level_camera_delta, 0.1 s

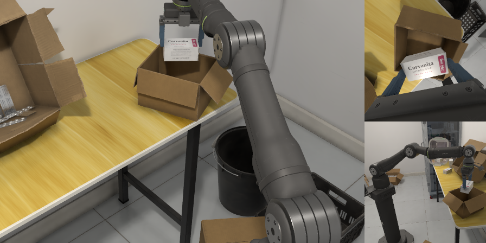R 37 822 1434, -1 100 1, 100 1 10, 105. Camera 1039, 3 62 79, 100 -5 0

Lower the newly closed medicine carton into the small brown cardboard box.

R496523499500500500498
